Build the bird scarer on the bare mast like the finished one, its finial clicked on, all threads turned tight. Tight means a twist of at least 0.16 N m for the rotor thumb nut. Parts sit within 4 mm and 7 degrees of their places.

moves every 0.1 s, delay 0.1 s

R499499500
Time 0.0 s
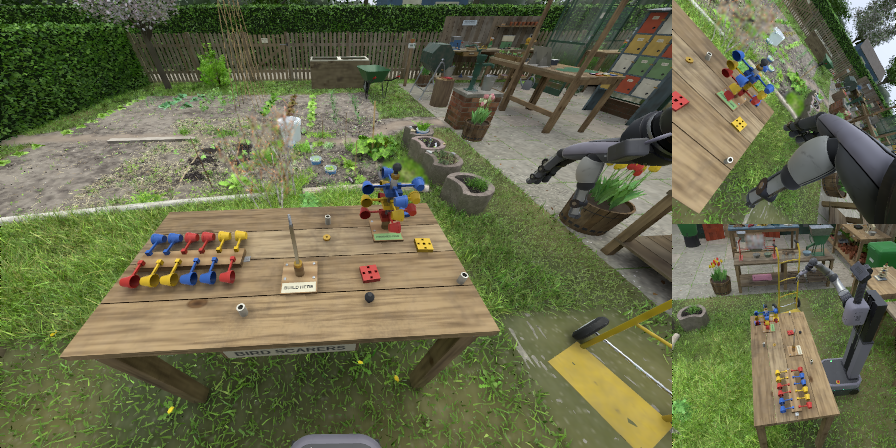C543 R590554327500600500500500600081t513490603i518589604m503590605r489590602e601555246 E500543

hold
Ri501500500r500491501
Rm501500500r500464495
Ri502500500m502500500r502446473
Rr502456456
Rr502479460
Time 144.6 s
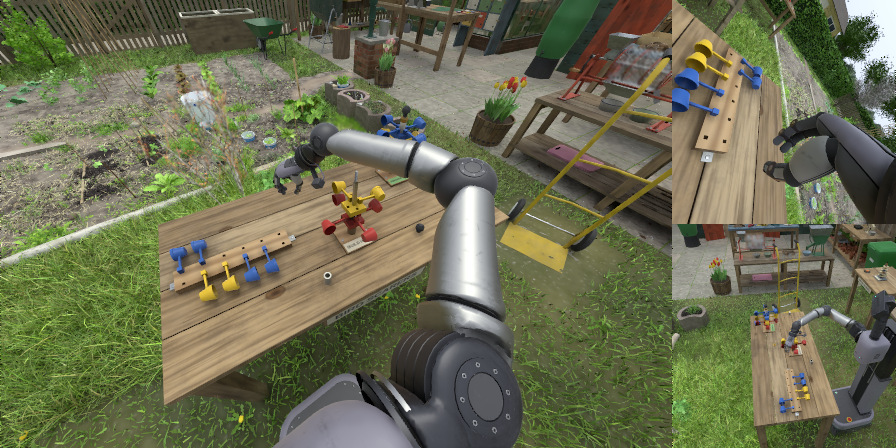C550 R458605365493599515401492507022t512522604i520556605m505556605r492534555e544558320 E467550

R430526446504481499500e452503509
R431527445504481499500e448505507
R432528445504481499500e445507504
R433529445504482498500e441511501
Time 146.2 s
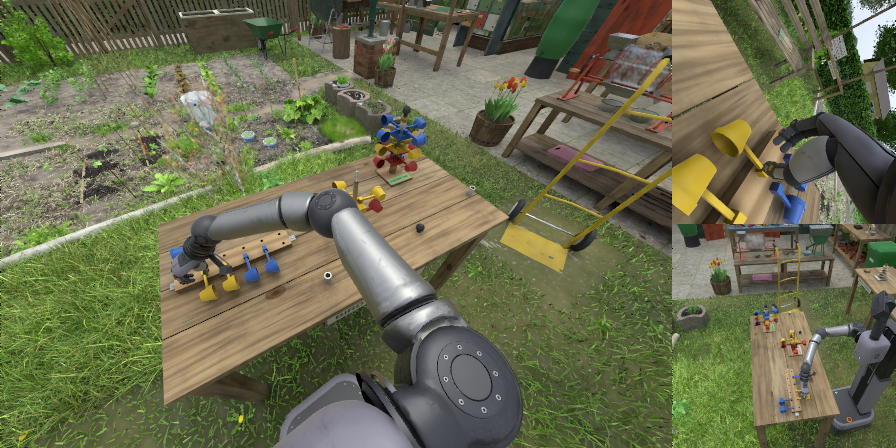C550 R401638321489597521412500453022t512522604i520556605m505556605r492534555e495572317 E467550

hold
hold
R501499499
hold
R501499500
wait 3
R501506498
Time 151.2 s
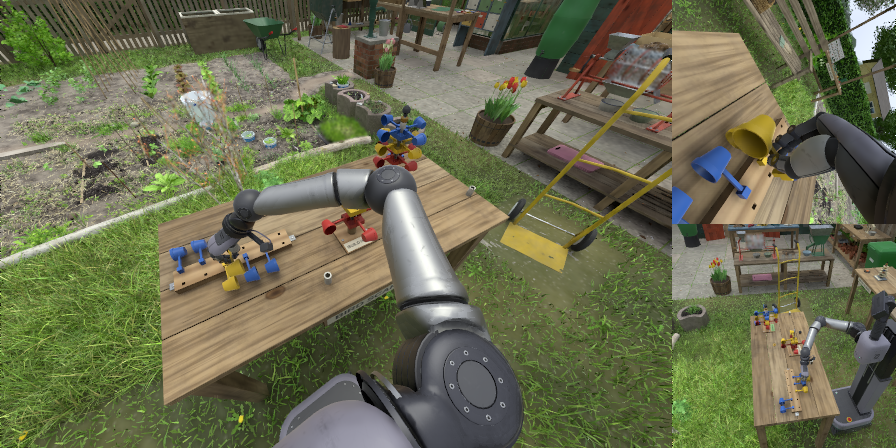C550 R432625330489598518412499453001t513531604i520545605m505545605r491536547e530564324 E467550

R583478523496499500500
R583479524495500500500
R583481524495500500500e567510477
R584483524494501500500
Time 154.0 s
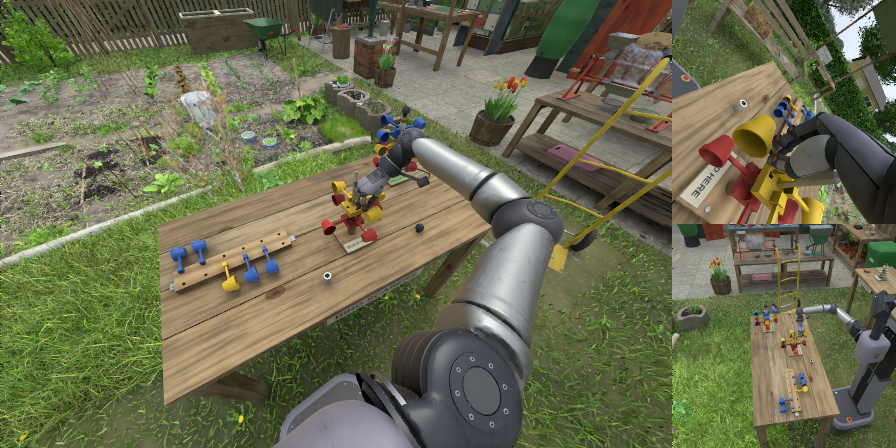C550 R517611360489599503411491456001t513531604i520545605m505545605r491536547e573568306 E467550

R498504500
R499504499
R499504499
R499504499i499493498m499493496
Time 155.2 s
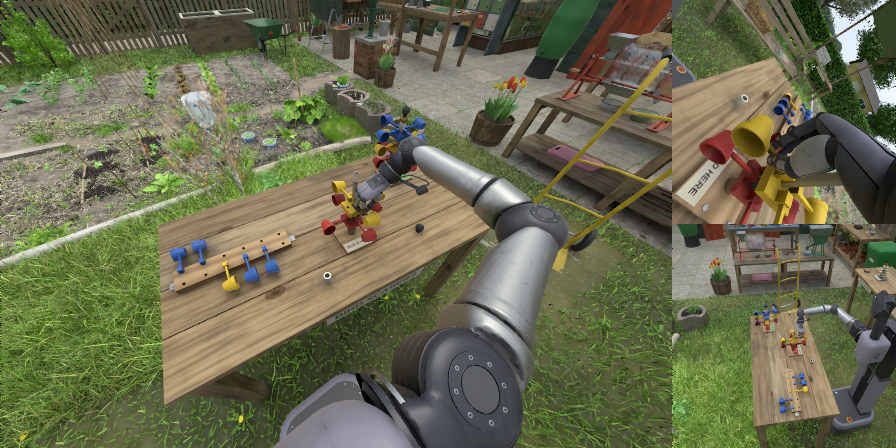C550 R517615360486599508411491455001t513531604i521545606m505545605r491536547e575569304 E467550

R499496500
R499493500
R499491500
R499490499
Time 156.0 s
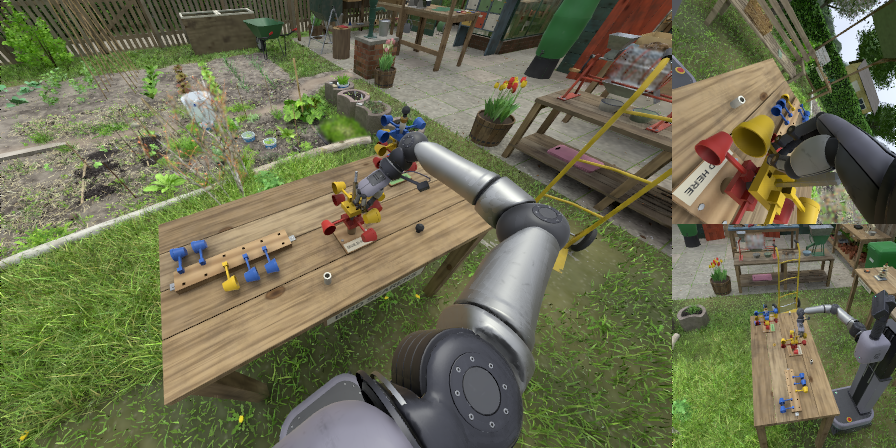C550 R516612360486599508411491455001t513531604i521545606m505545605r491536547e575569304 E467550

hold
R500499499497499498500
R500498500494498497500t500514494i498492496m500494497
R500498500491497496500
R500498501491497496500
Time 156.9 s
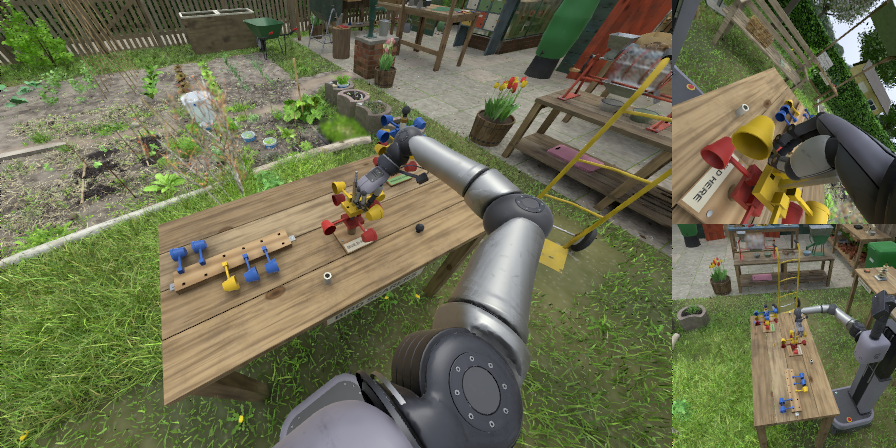C550 R517611360490599497412490453001t512531604i521544605m505546605r491536547e570567308 E467550

hold
R499499499502503501500
R499499498503506502500t502514495i498494498
R500499498504509503500
R500500498504509504500
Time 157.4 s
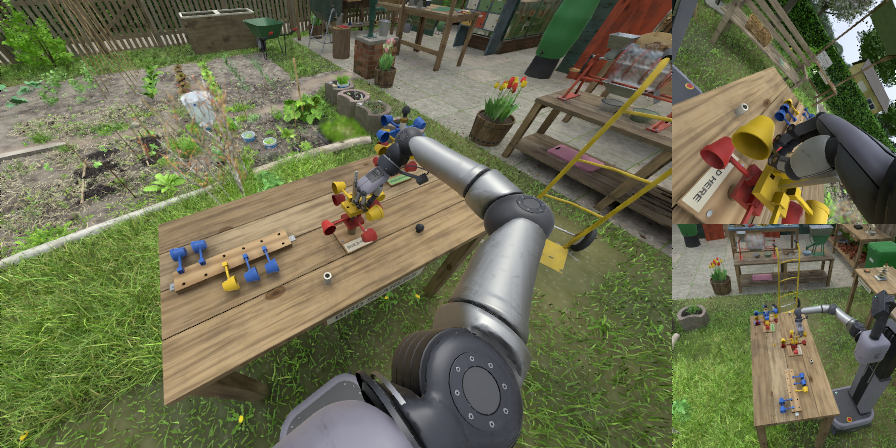C550 R517611360489599499411490455001t512531604i521545605m505546605r491536547e572568306 E467550

R500500498503507503500
Rt502514495i498492497
R499499499501502501500
hold
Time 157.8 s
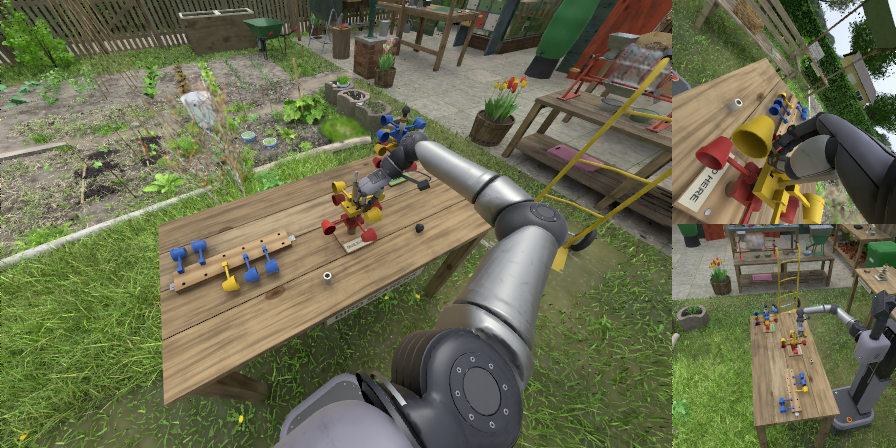C550 R517612360486599503408488462001t513531604i521544605m505546605r491536547e575569304 E467550

hold
hold
R499501499499499499500
R499504499
R499505499499498499500
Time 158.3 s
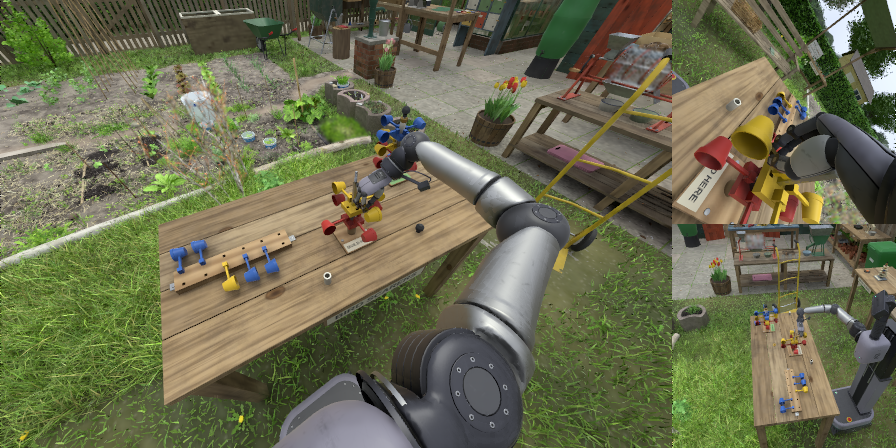C550 R517612360486599503408488462001t512531604i521544605m505546605r491536547e575569304 E467550

R499505500
R499504500
R499503499
R500504499502500501500
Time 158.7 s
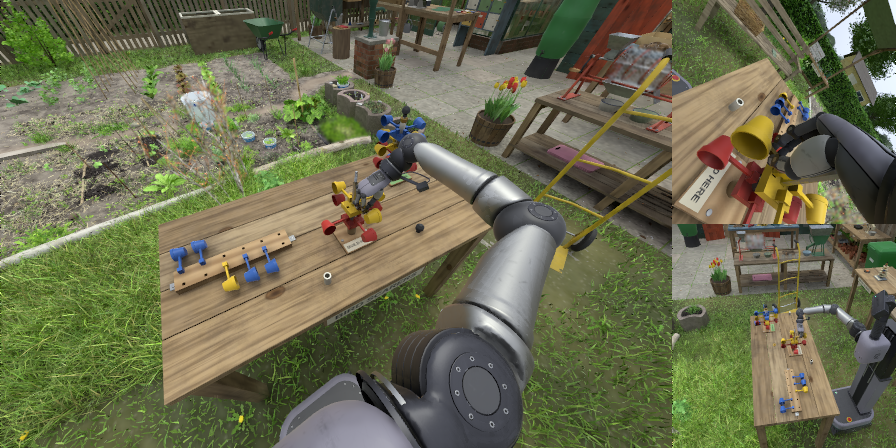C550 R517614360486599502409488461001t513531604i521544605m505546605r491536547e574569305 E467550

R500505498505501502500t503515495
R500504498
hold
hold
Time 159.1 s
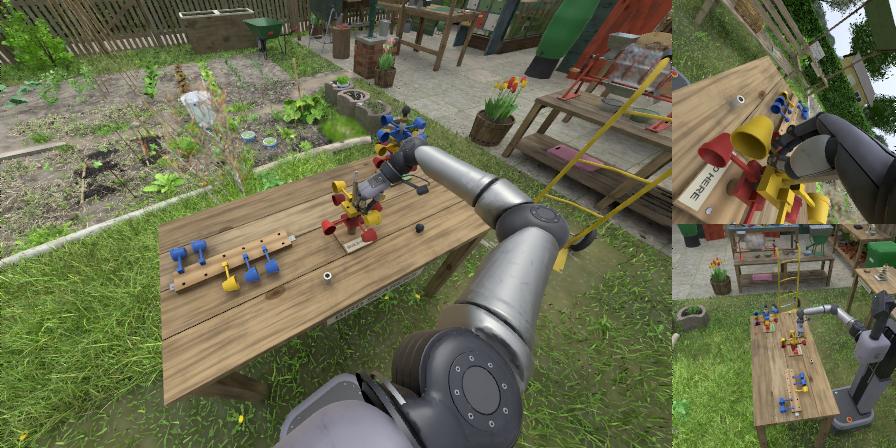C550 R517615360485599506409488461001t513531604i521544606m505546605r491536547e576569303 E467550

hold
hold
R499502499502499499500
R499505498503499498500
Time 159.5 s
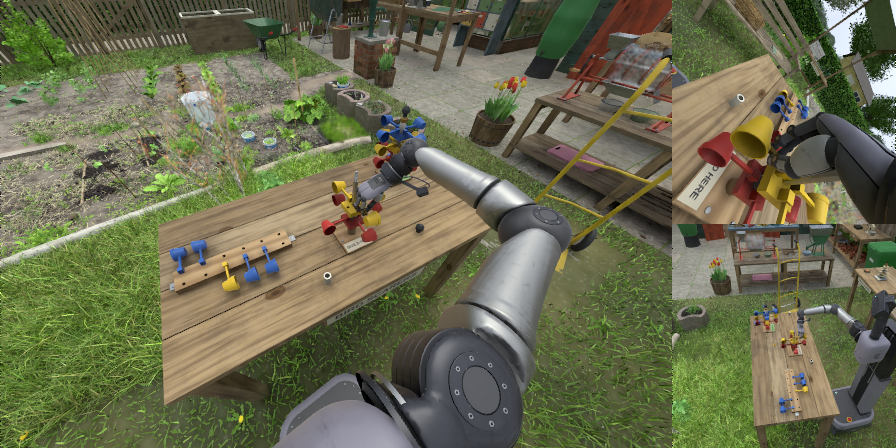C550 R517615360485599506409488461001t513531604i521544606m505546605r491536547e576569303 E467550

R498508497504499497500
R498509497505499496500t502511497i498494498m499495498
Rt501504499i499498499m500498499
Rt500499500i500501500m500501500
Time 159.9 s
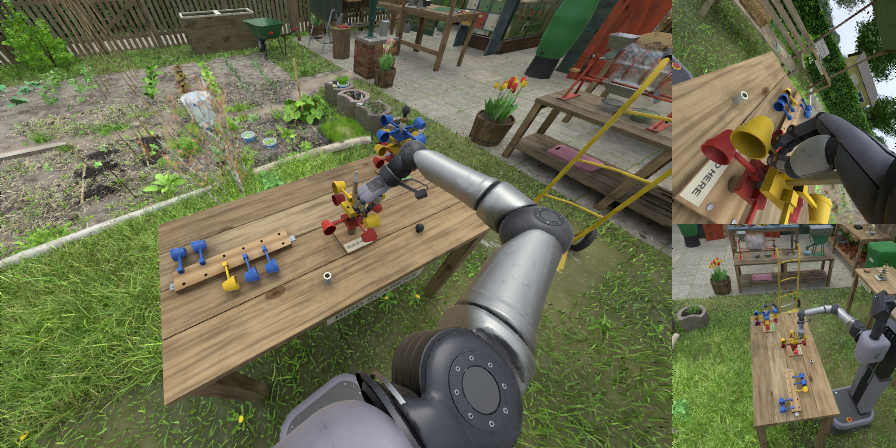C550 R517618360488599510409493459002t513531605i521545606m505546605r491536547e577570303 E467550

Rt500498500i500502500m500502500
Rt500497500i500503500m500504500
Rt500496500i500504500m500504500
Rt500492500i500510500m500509500r500499504
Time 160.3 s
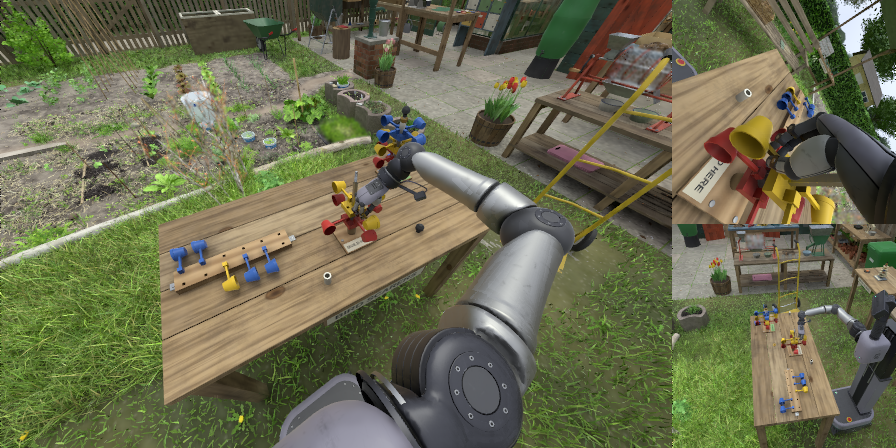C550 R517618360489599512409495459007t513528605i521547606m505549605r491536547e577570303 E467550

Rt500494500i499509500r501498505
Rr501498506
Rr500499505
hold
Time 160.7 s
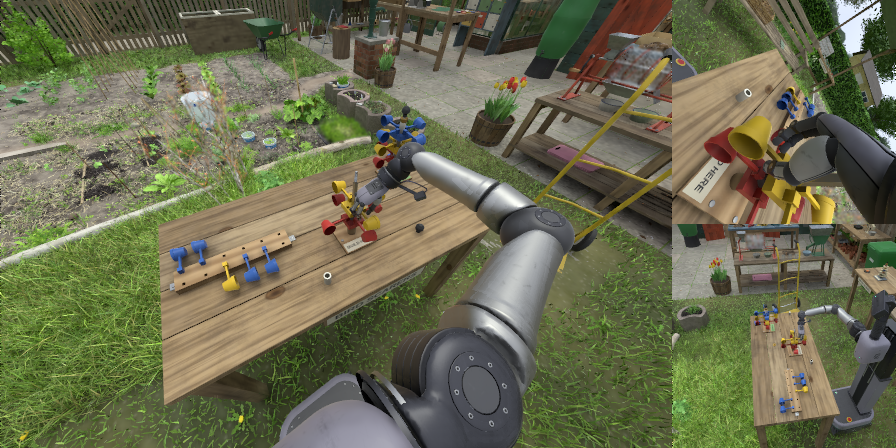C550 R517618360489599512409494459022t513522605i520556606m505557605r492534552e577570303 E467550

Rr500500502
hold
hold
R500493499
R500485497
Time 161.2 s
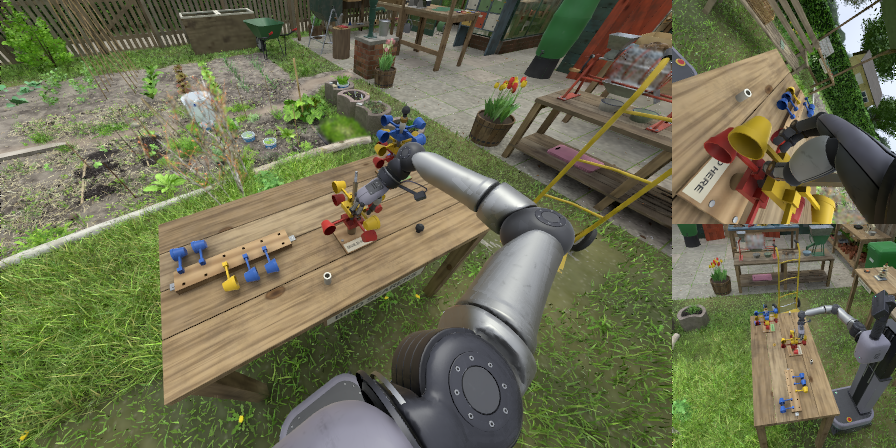C550 R517618360489599512409494459023t513522605i520557606m505557605r492534555e577570302 E467550

R500474494
R498469490
R487476487
R472488485
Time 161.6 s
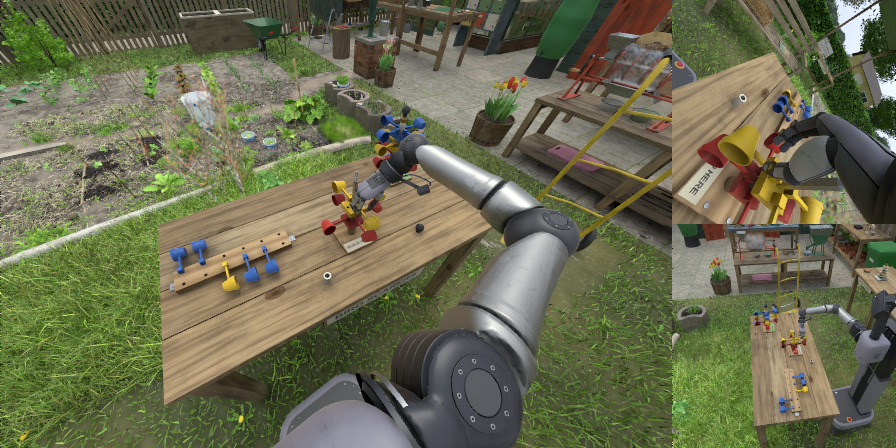C550 R516610358489599512409495459023t513522605i520557606m505557605r492534555e578569301 E467550

R451502482
R434511480500499500500e483498518
R424516478501499500500e475498523
R419517477501498500500e468497527
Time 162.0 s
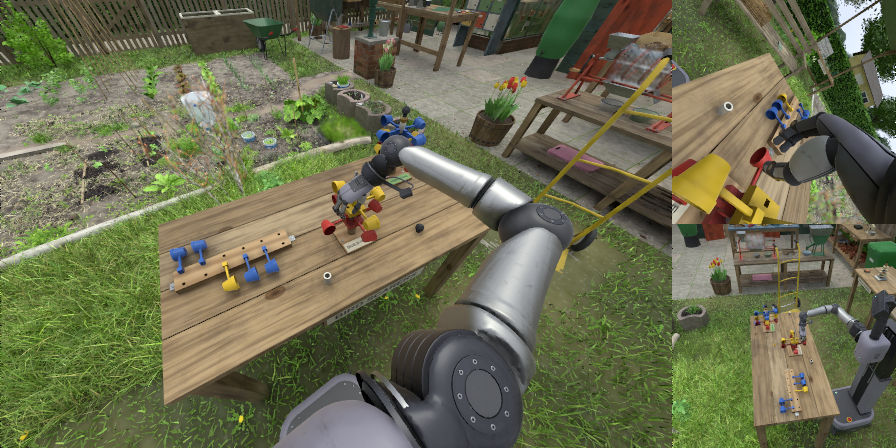C550 R496612351489599512409495458023t513522605i520557606m505557605r492534555e574568305 E467550

R418518476e462496529
R418518476501498500500e456496530
R417518475502498500500
R417518475502498500500
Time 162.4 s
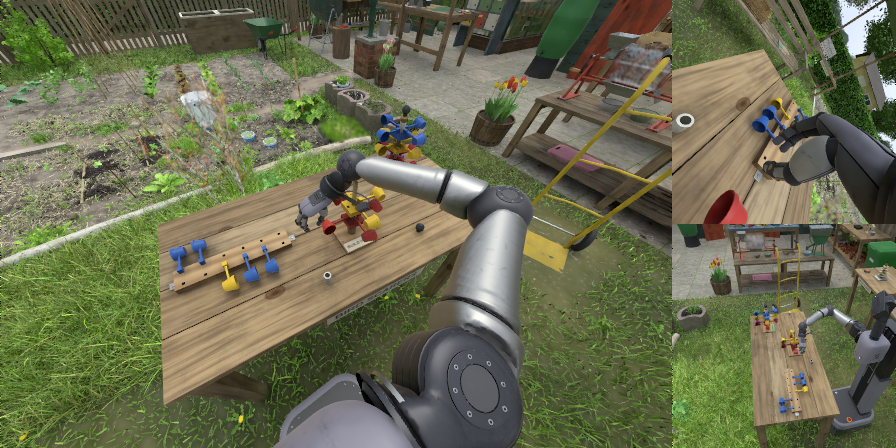C550 R474617345490599513410496457023t513522605i520557606m505557605r492534555e561566315 E467550

R417518475502498500500
R418518474503498500500
R418517473504497500500e431500517
R419516472506497500500
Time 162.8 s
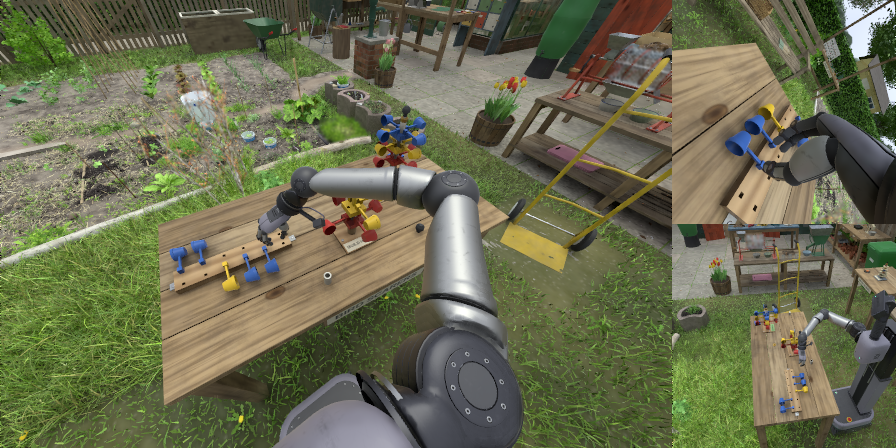C550 R448623338490598515411498454023t513522605i520557606m505557605r492534555e541565322 E467550

R419516473
R420517475505499501500
R430522479504501501500
R444527483
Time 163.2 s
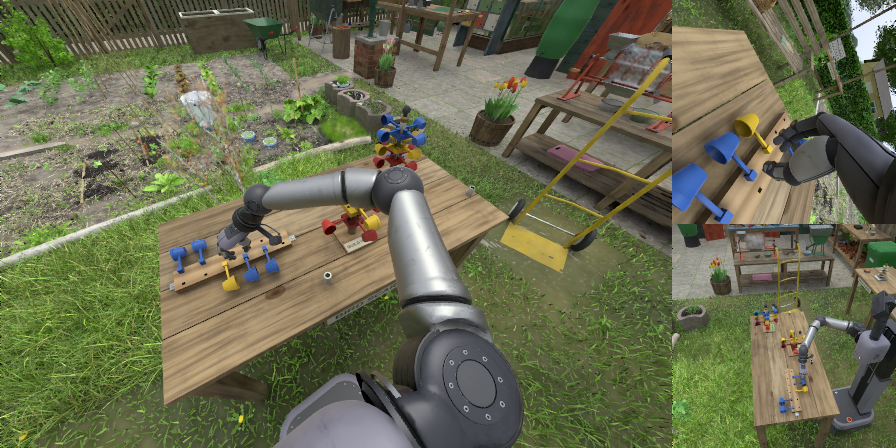C550 R424629331490598519412500453023t513522605i520557606m505557605r492534555e518565323 E467550

R464529489
R480527494e478518496
R492519497
hold
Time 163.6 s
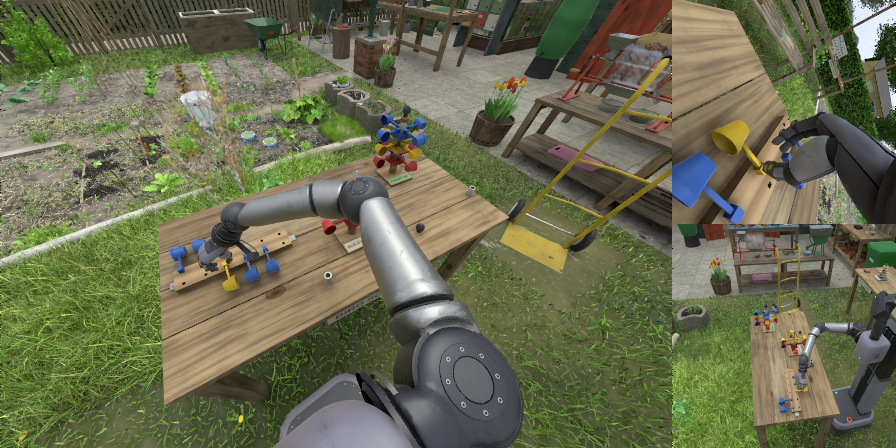C550 R415637328490597521411500454023t513522605i520557606m505557605r492534555e509570322 E467550

hold
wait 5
R501500499
hold
hold
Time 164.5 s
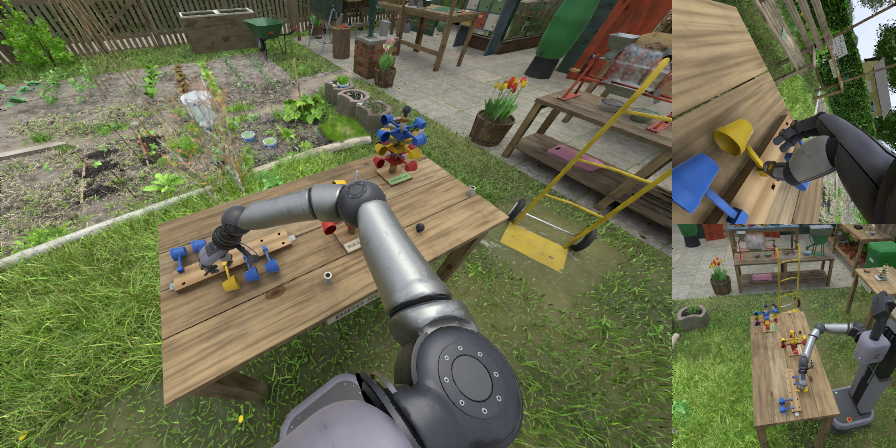C550 R415638328489597521411500454023t513522605i520557606m505557605r492534555e508571322 E467550

R500499499
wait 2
R500506499
R500513498t500501500i500498500m500499500
R500521498t500506499i500496499m500497499
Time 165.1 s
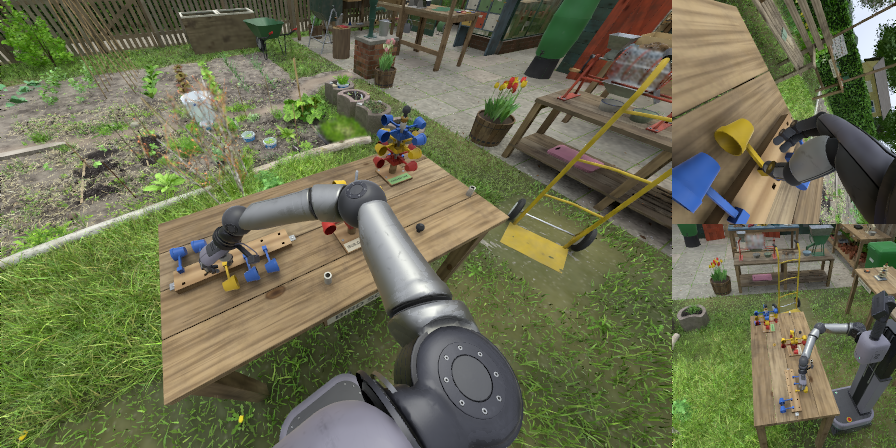C550 R415640328489597521411500454022t513522605i520557606m505557605r492534555e508572322 E467550

R499523498t500503500i500497500m500497500
R500522498t500506499i500497499m500497499
R500519498t500499500i500501500m500499500
R500512499500500500500i500501500
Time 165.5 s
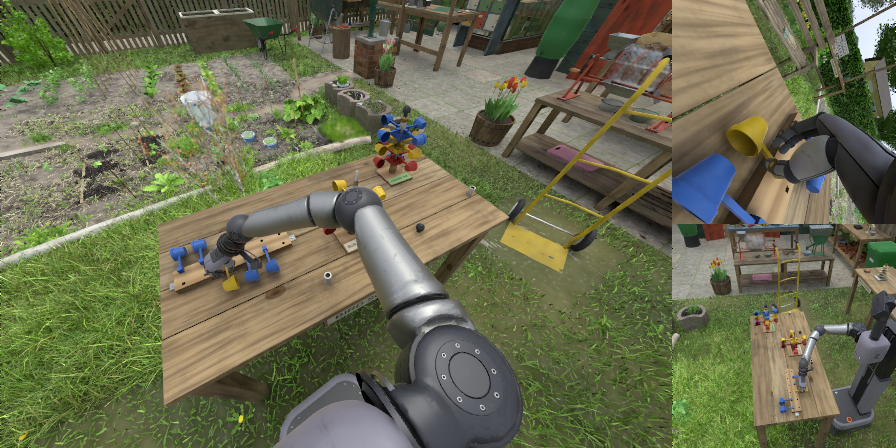C550 R415647328489597521411500454014t513527604i520553605m505554605r492534555e507575321 E467550

hold
hold
R500500499t500504500i500496500m500496500
Ri500495500
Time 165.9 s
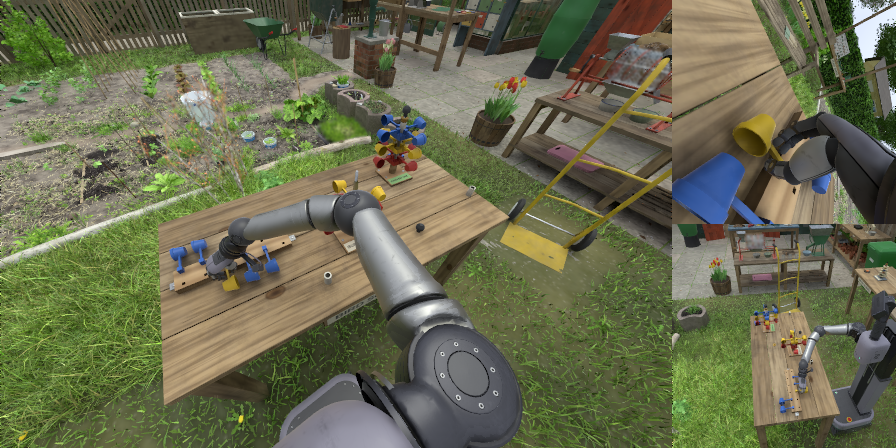C550 R415648328489597521411500454016t513525604i520554605m505553605r492534555e507576321 E467550

Rt500504500i500495500m500495500
Rt500504500i500495500m500495500
Rt500504500i500495500m500495500
Rt500504500i500495500m500495500
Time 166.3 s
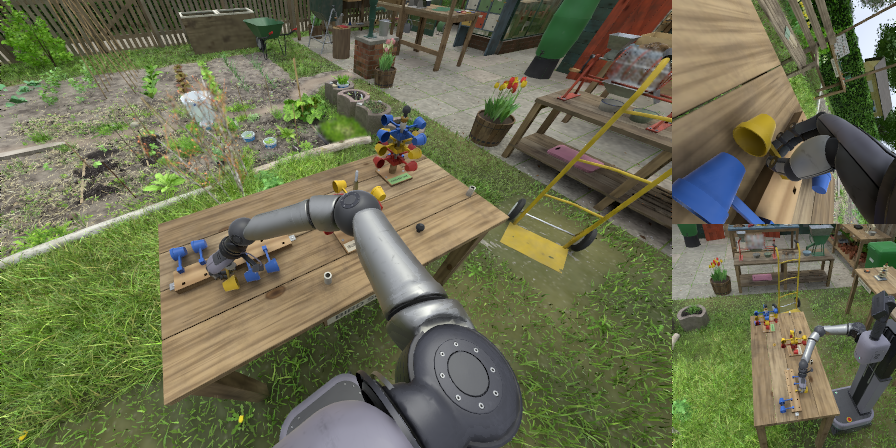C550 R415648328489597521411500454005t513530604i520548606m505547605r492534555e507576321 E467550

Ri500494500m500500499
Rt500504499i499498499m500498499
Rt501510496i498496497m499495497r500501498
Rt501514494i498493496m499493497r500500497
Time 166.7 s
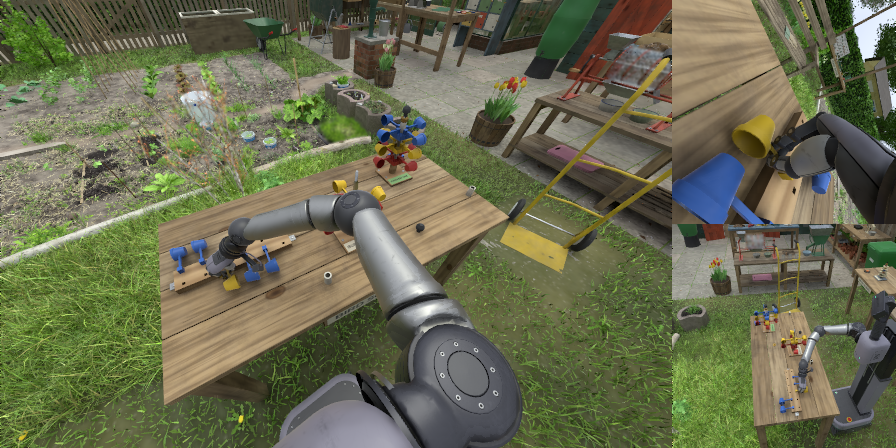C550 R415648328489597521411500454003t513531605i520546607m505546605r492534555e507576321 E467550

R500499499
R500495499t502514495i499492497m500492497r500500498
R500489499r500500498
R500484499r500500498
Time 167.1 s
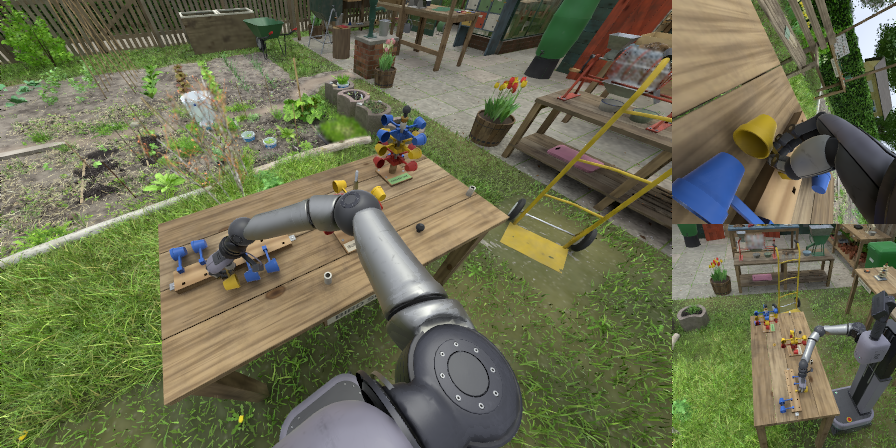C550 R415647328489597521411500454001t513532604i521545605m505546605r492534552e507576321 E467550

R500480498
R500477498r500500498
R500475499
R500481499
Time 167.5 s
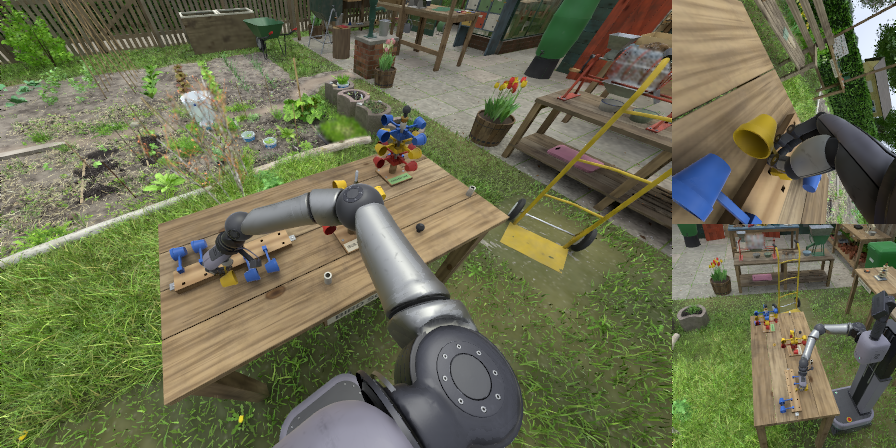C550 R415641328489597521411500454001t513531604i521545605m506545605r492534549e508572322 E467550

Rt502515495r500501498
hold
hold
hold
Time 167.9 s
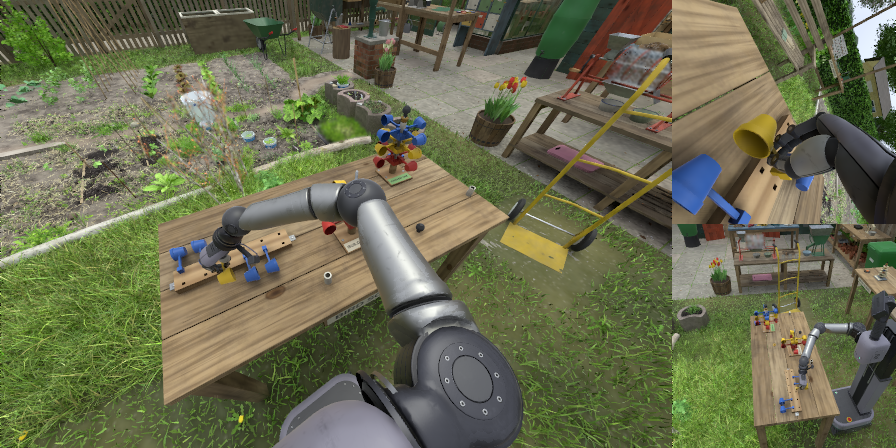C550 R415638328489597521411500454001t513531604i521545606m506546605r492535547e508570322 E467550

R501491500r500501499e504499501
R504483501499502500500
R514477506498508501500
R527476511497516501500
R544475519496526501500e544466504
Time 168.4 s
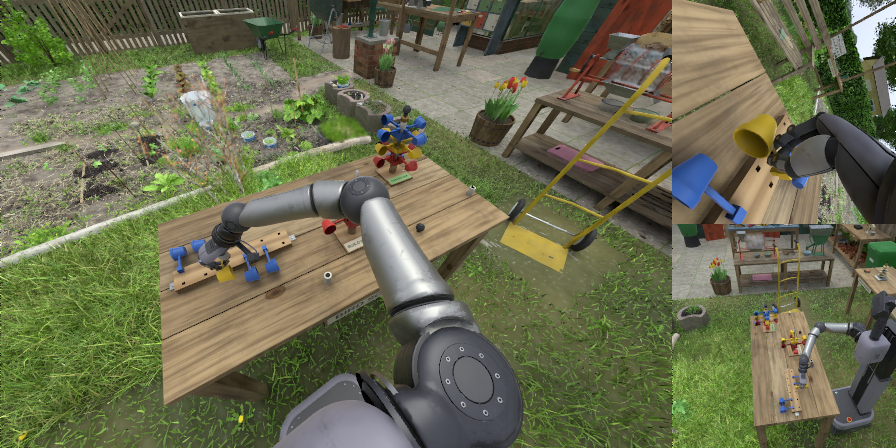C550 R417634329490597520410499457001t513531604i521545606m506546605r492536547e513566323 E467550

R558474525495534502500
R568472530495539502500
R573472532494543502500e566459489
R575471532494544502500e566472486
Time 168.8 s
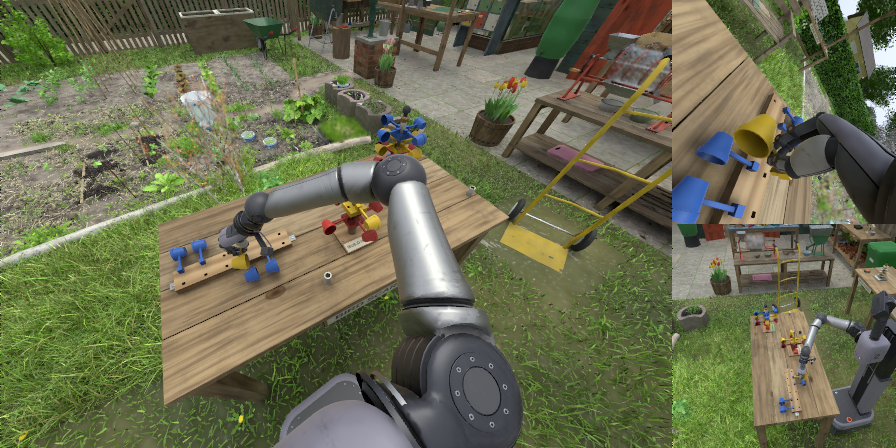C550 R435626337495598519400497491001t513531604i521545606m506546605r492536547e530553322 E467550

R575471532495545502500e568484483
R575471533496546501500
R576471534497546501500
R576471534498546500500
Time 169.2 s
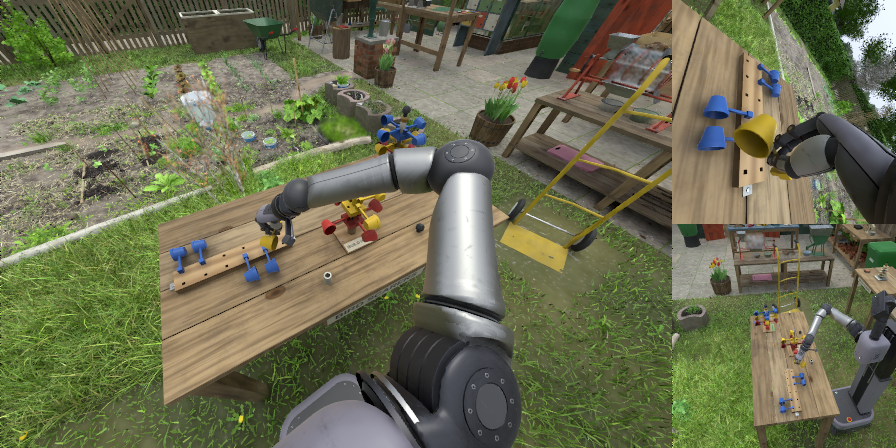C550 R461616349501599514410495543001t513532604i521545606m506546605r492536547e550549316 E467550

R575471534499546500500
R572472533500544499500
R567476530500540498500e534513482
R557486526500532498500
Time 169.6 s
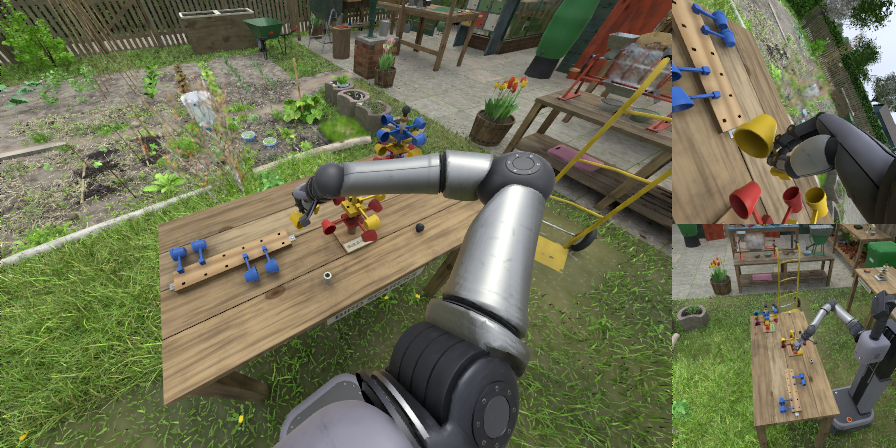C550 R482609358506599511435495576001t513532604i521545606m506546605r492536547e565552309 E467550

R547498521500523498500
R534508517500514498500
R524513512
R514511507
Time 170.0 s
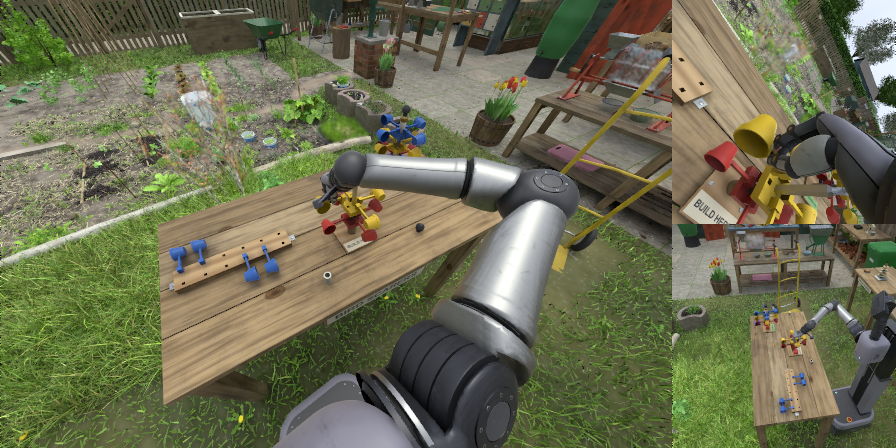C550 R496608365510599509456496590001t513532604i521545606m506546605r492536547e570556307 E467550

hold
R502502500501501500500
Rt503514495i497492497
hold
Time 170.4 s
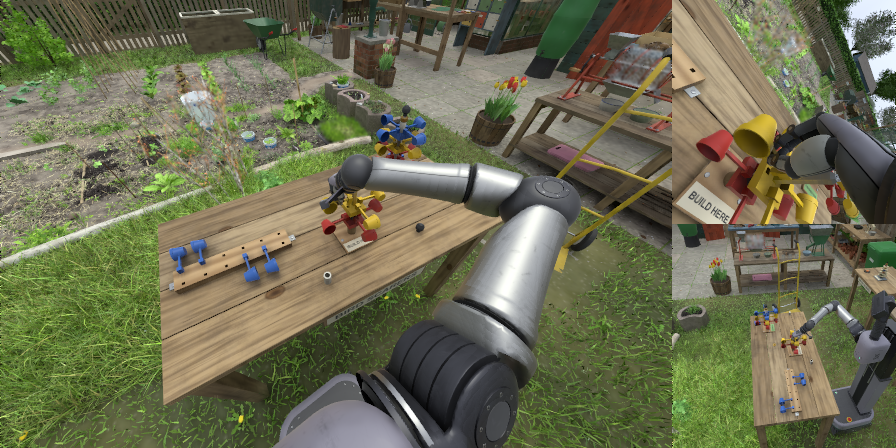C550 R499610366510599510457496590001t513531604i521545606m506545605r492536547e571557306 E467550

hold
R498501499500499499500
R497502500499499499500
R497503500
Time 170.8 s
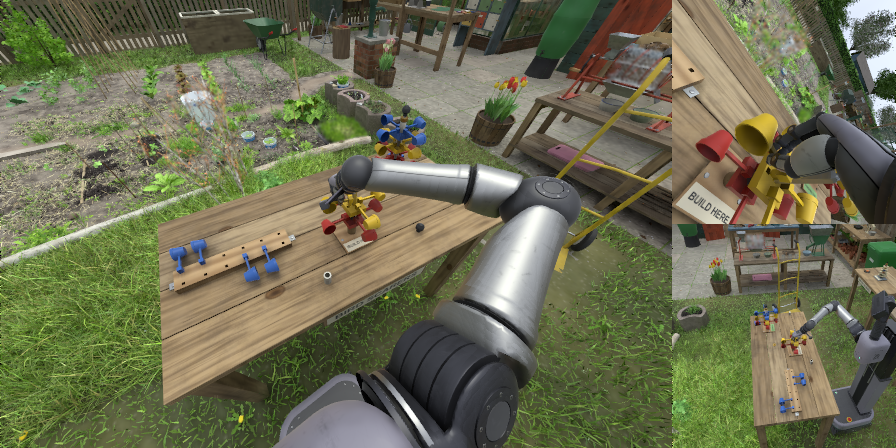C550 R499610366511599510457496590001t514531604i520545606m506545605r492536547e571557306 E467550

R498504500499499499500
R498504499
R499504499
R499504499
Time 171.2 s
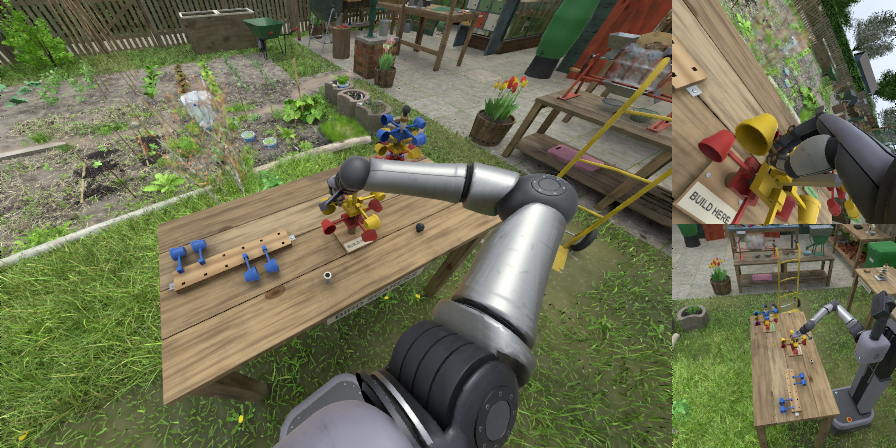C550 R498612366512599509456497590001t514531605i520545606m506545605r492536547e570556307 E467550

R500504499501500500500
R499505499502500498500
R499505498503500495500
R498504499t501515494m499494497
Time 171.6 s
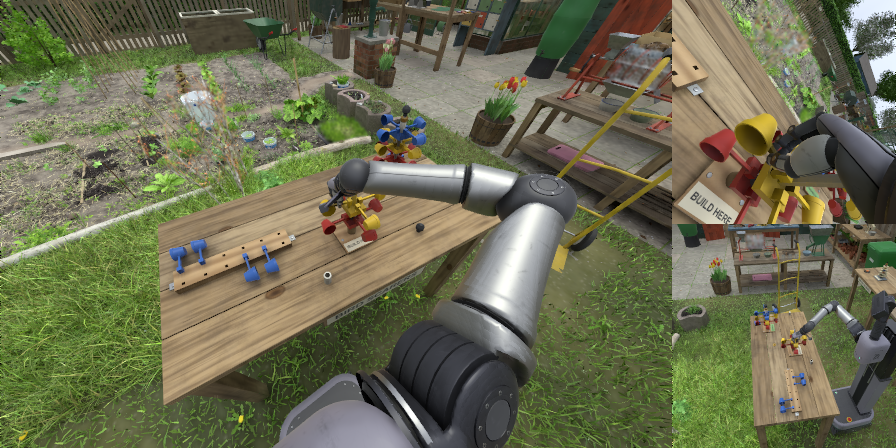C550 R498613366512599510456497590001t514531605i520546606m506545605r492536547e569556307 E467550

hold
hold
hold
hold
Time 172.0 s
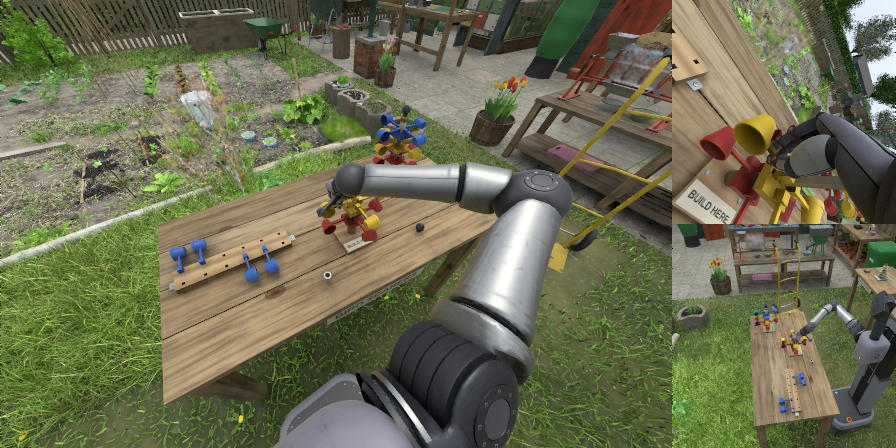C550 R498614366516598511456497590001t514532604i520546606m505545605r492536547e568555308 E467550

R500496499
R500493499t500514495m500495497
R500491499
R499490499
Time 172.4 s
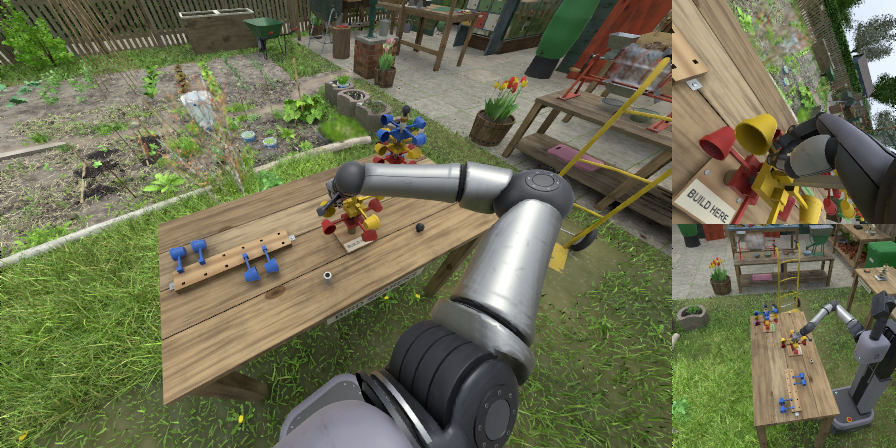C550 R498613366516598511456497590001t513532604i520546606m506545605r492536547e569555308 E467550

R499492499
hold
hold
hold
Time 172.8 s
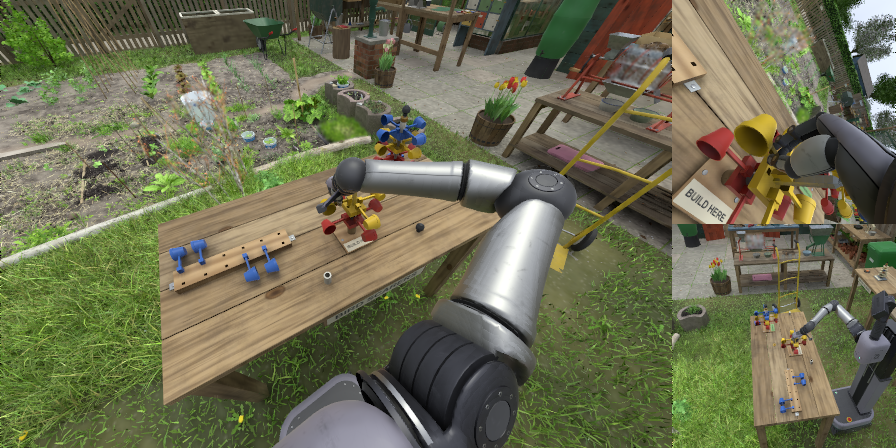C550 R498611366516598511456497590001t513532604i520546606m506545605r492536547e569555307 E467550

hold
R500499500498497505500
R500499500496493509500
R501500500496493509500
R500502500
